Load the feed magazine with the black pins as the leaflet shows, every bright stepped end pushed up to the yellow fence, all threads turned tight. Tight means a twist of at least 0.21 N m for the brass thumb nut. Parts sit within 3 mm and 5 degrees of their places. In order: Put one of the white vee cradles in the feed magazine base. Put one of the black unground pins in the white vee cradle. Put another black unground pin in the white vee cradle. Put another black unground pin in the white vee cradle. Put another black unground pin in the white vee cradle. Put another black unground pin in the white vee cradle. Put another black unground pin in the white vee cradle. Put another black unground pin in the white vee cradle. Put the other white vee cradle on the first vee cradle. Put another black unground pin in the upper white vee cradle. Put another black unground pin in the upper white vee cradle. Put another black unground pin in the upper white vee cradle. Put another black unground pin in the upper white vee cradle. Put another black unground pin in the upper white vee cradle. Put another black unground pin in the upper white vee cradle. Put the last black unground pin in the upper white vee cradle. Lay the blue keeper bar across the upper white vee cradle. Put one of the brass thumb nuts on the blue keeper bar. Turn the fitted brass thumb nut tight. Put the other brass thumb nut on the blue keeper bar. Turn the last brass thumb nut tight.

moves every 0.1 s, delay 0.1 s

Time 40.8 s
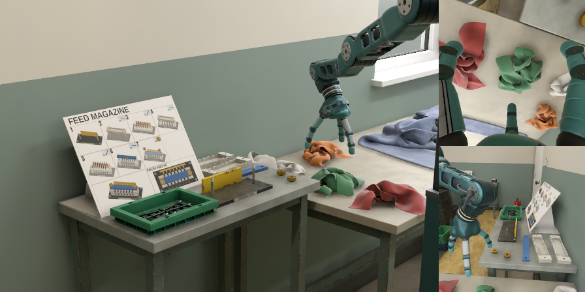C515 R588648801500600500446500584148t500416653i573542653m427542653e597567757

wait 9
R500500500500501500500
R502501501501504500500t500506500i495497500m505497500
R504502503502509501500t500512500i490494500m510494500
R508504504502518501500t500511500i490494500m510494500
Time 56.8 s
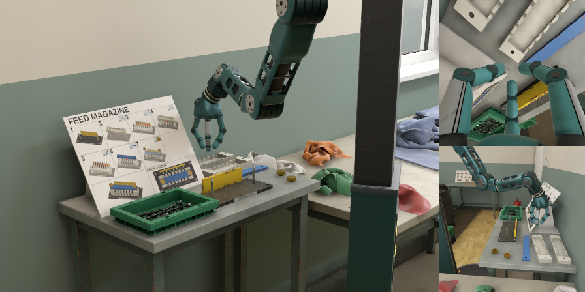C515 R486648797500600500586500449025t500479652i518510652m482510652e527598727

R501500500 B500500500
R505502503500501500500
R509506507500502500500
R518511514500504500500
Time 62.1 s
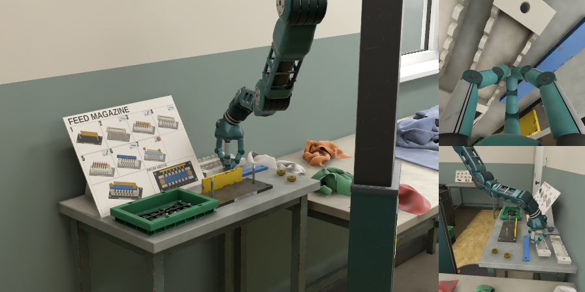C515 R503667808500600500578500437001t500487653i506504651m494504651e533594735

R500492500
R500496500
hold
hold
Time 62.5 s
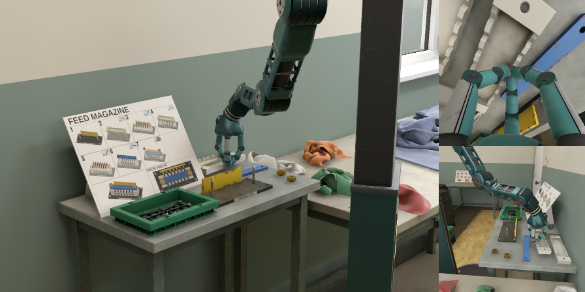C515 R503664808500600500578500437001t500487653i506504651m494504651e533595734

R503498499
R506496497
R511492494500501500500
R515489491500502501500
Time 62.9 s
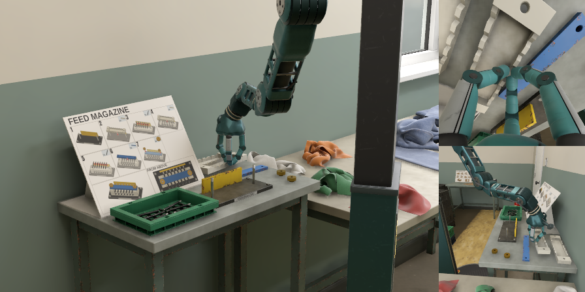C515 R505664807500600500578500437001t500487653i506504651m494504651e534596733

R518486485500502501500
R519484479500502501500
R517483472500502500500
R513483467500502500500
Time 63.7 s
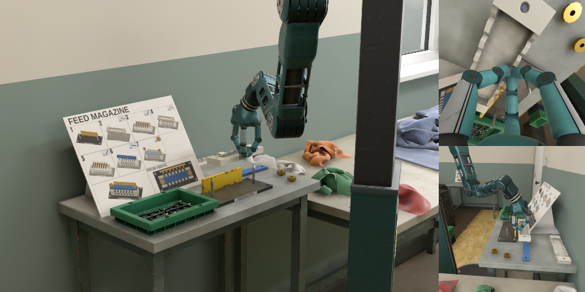C515 R516651785498600500574501432001t500487653i506503651m494504651e541608712

R506490459500501499500
R506492460500501499500
R506496460500502499500
R505499463
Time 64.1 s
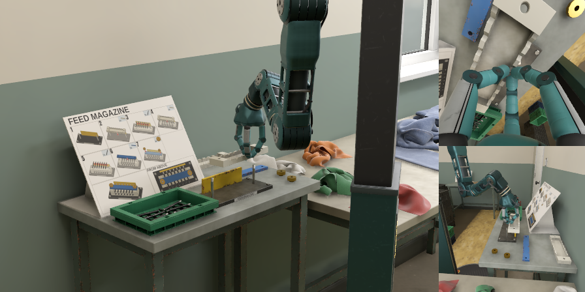C515 R519647769499600502573502431001t500487653i506503651m494504651e543612697

R504503468
R503505475499500500500
R502505483
R501504490499500500500
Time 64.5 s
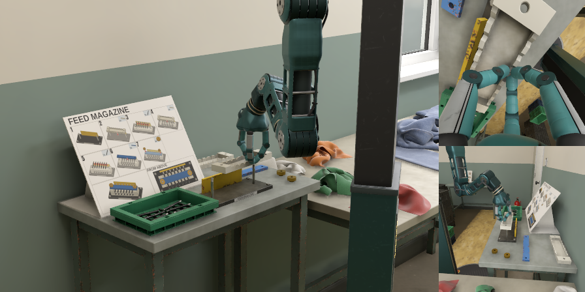C515 R520648757500600501572501430001t500487653i506503651m494504651e546613684

hold
R500501499499500500500
hold
hold
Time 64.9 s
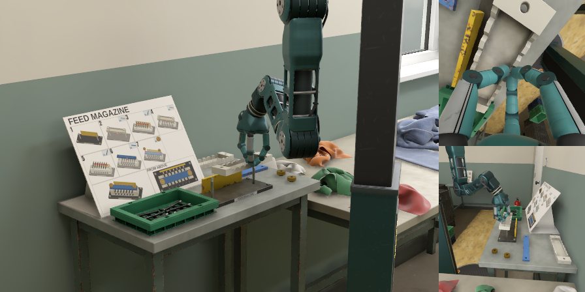C515 R520649755500600500572500430001t500487653i506503651m494504651e546613681

R497500499
R493500497501500501500
R488501493502500502500
R485502491502501503500
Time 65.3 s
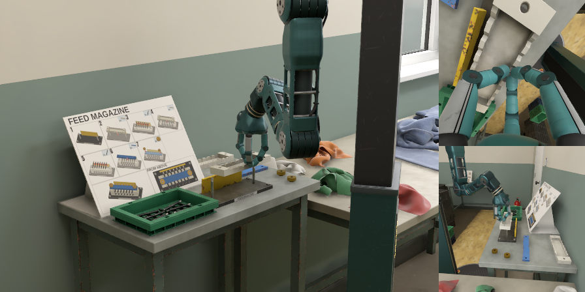C515 R519649754499600501572501430001t500487653i506503651m494504651e546613681

R486504492
R490505495501500502500
R495506498
R499507499
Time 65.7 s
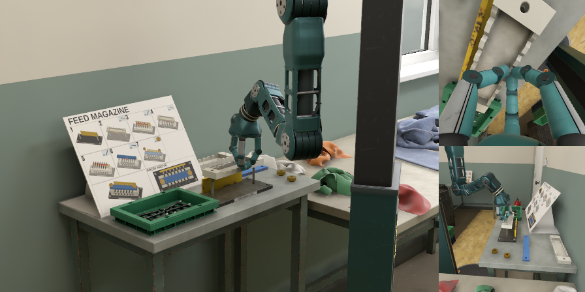C515 R513651751497600503571504430001t500487653i506503651m494504651e547613678

R500506500
R500505500
R500503500
R500502500
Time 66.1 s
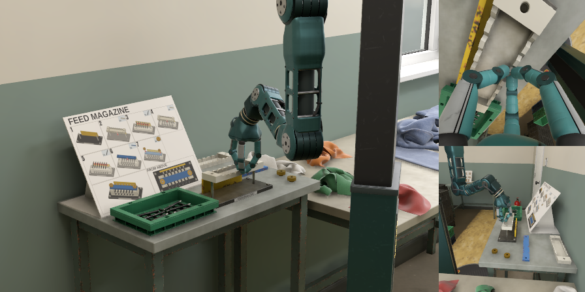C515 R513653751496600502571504430001t500487653i506503651m494504651e548613677

hold
hold
hold
R500502500i476485480m524485480
R500504500501500500500
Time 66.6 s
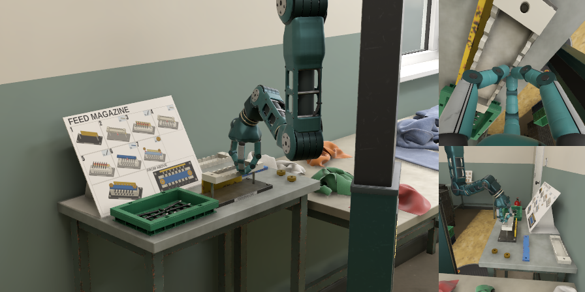C515 R513654751496600503571504430001t500487653i506503651m494504651e548613677

R500509499
R500514500
R500520500
R500522500
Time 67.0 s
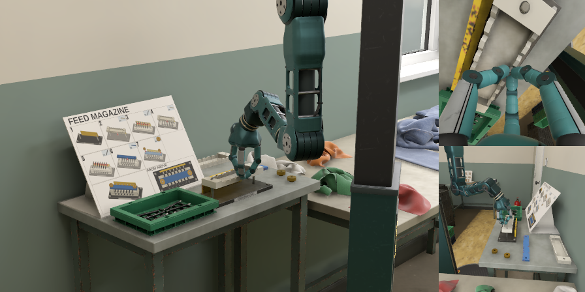C515 R513659752497600503571505430001t500487653i506503651m494504651e548613676

R500520500
R500516500
R500510500
R500506500
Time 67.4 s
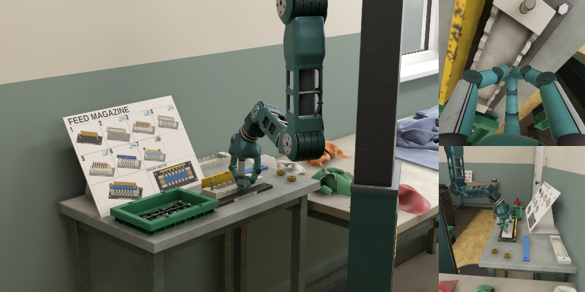C515 R513666752497600503571505430001t500487653i506503651m494504651e548613675

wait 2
Rt500520489i482488486m518488486
Rt500507497i493496496m507496496
Rt500499500i501500500m499500500
Rt500499500i501501500m499501500
Rt500499500i501501500m499501500
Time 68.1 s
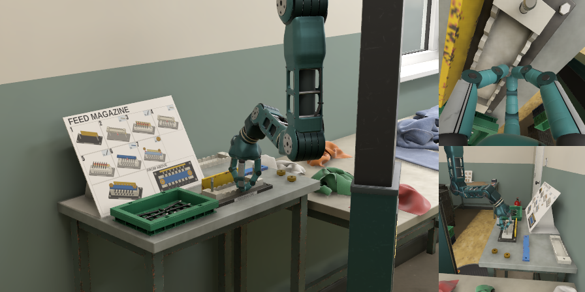C515 R513667751496600504571505430005t500485653i508504652m492504651e548613674

Rt500498500i502501500m498501500
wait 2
Rt500498500
hold
Rt500498500
R500498500
R500495500
R500488500t500501500
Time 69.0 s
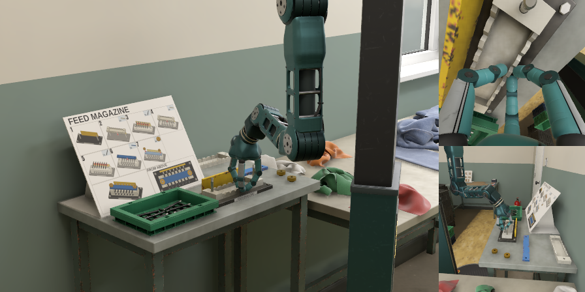C515 R513667751496600503571505430010t500482652i509505652m491505651e548613674

R500481500t500502500i503501500m498501500
R500475500499500499500t500502500m497502501
R500474500498500498500i503502501
R499479501497500497500t500501500m498501501
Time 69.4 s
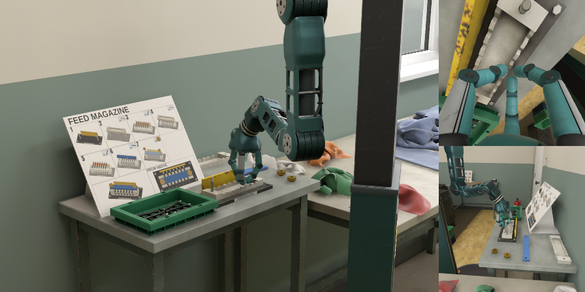C515 R513660751497600503571505430011t500484653i511506652m489506652e548613675

R499486501
R499493500
hold
hold
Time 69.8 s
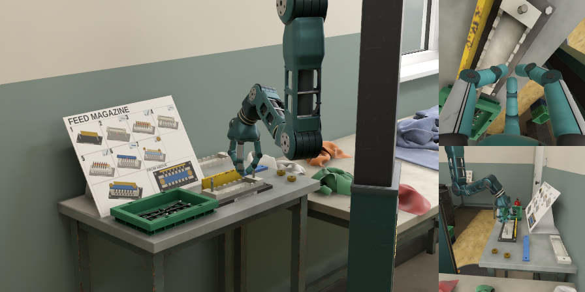C515 R513654752499600501571501430013t500485653i513507652m488507652e547613678

hold
B500500499
B497500491
B491500477
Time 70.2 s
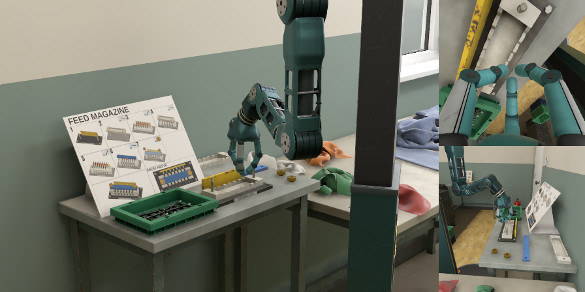C515 R513654751499600501571501430013t500485652i513507652m488507652e547613678

R501500501 B484501459
B479501444
R504499500500501500500 B476501433
B473502428
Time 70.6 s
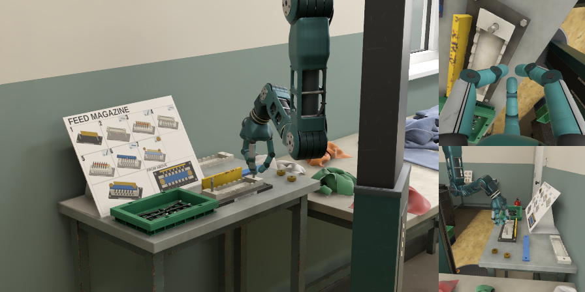C515 R526654755500600500564501423013t500485653i513507652m488507652e553613679

B472502425
B473502430
B477501438
B481501450
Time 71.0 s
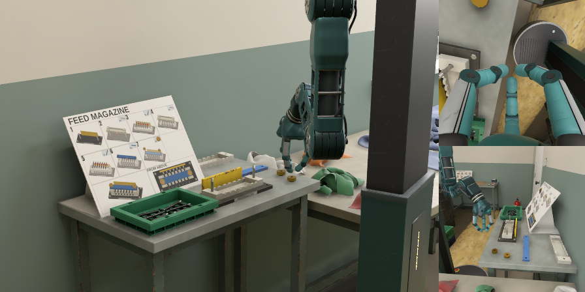C515 R554654757500600500546500411013t500485653i513507652m488507652e563613677

B487501464
B493500481
hold
R497500501
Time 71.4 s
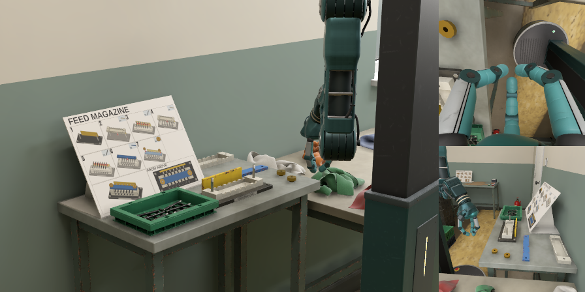C515 R568654756500600501536501407013t500485652i513507652m488507652e569613676

R498500500500499500500
hold
hold
hold
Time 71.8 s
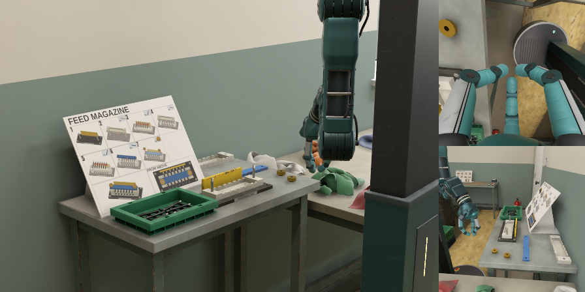C515 R567654756500600501537501407013t500485652i513507652m488507652e569613675

hold
hold
R494500499500498500500
R488500496500496500500
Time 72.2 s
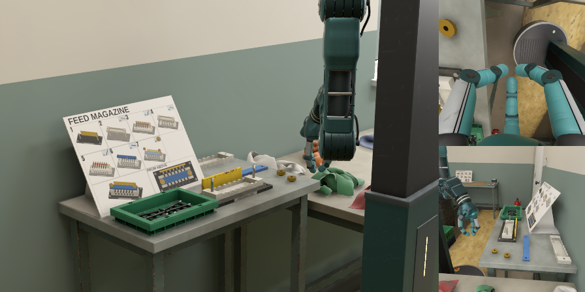C515 R568654756500600501537501407013t500485652i513507652m488507652e569613675

R478499492500493500500
R468499488499490500500
R458498485499487500500
R452498482499485500500
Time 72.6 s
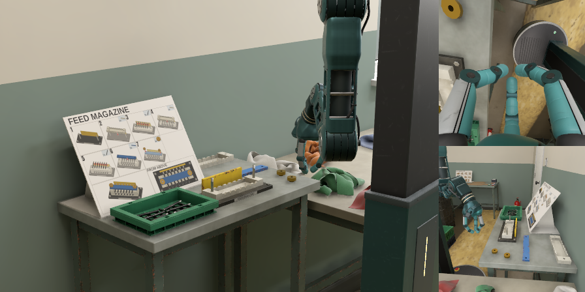C515 R559653753500600500545500411013t500485652i513507652m488507652e570613673

R450498480500484500500
R449499480500483501500
R449498480499483501500
R449498480499484502500
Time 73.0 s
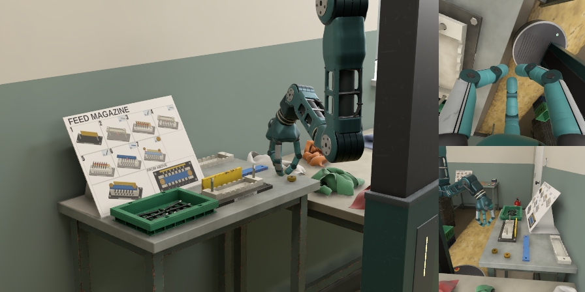C515 R539653745501600500564499423013t500485652i513507652m488507652e572613672

R450498479499484501500
R450498479499484501500
R449497478499484501500
R450497478500485502500
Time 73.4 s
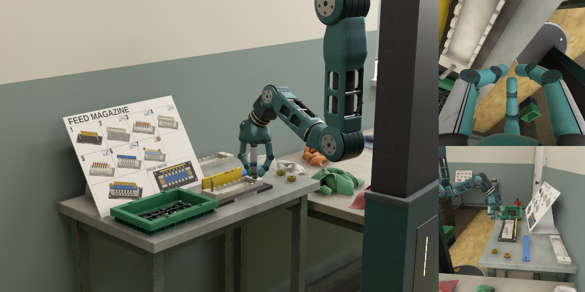C515 R519652737501600499580499440013t500485652i513507652m488507652e572613677

R451497478500486502500
R452497479499486501500
R452497478499487501500
R453497478500487501500
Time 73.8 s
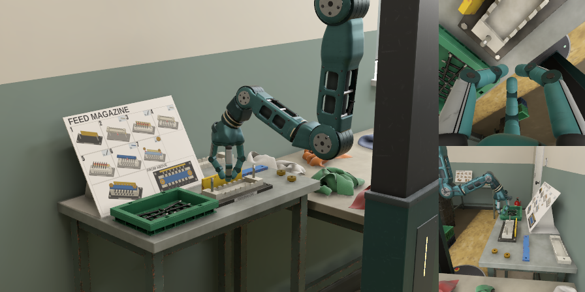C515 R499651728500600499591500458013t500485653i513507652m488507652e565613683

R453497477500487501500
R452497477500487501500
R452496476500488500500
R453496476500488500500
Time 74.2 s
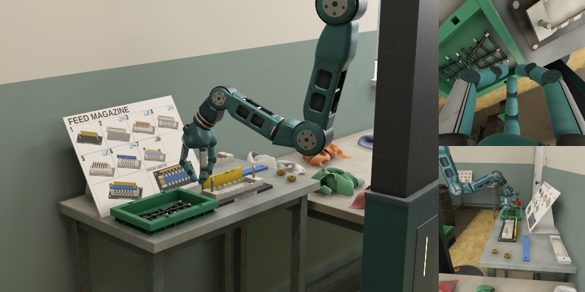C515 R479650718500600500597500475013t500485652i513507652m488507652e554611687

R457496478500489501500
R464496481500491501500
R475496486500494501500
R485497490500496501500
